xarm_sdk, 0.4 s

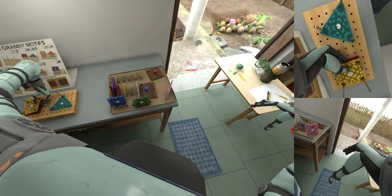R 421 -337 176, -15 40 -91, 94 34 0, 81, tips 13 -10 103, 18 89 104, 3 90 105. L 184 739 65, -77 35 -53, -42 34 84, 16, tips 12 -25 105, 17 -53 106, 3 -54 105. Base. Head 20 54. Camera 102 26 618, 48 20 -85, 34 -94 -3
right.set_servo_cartesian([421.1, -337.1, 175.5, -179.9, -25.1, 109.7])
right.set_gripper_position(850)
right.move_thumb(12.6, -10.3, 103.3)
right.move_index(17.8, 89.0, 104.3)
right.move_middle(3.4, 89.6, 105.3)
left.set_servo_cartesian([184.0, 739.2, 64.5, 122.3, -6.4, -118.6])
left.set_gripper_position(166)
left.move_thumb(12.1, -25.4, 105.0)
left.move_index(17.2, -53.4, 105.9)
left.move_middle(3.0, -54.0, 105.3)
base.move(0.0, 0.0, 0.0)
head.move(19.9, 53.9)

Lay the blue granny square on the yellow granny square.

right.set_servo_cartesian([421.0, -337.1, 175.6, -179.9, -25.2, 109.7])
left.set_servo_cartesian([194.0, 725.1, 93.5, 122.9, -9.1, -122.5])
left.set_gripper_position(185)
left.move_thumb(13.1, -24.3, 104.0)
left.move_index(17.4, -54.6, 104.9)
left.move_middle(3.0, -54.7, 105.3)
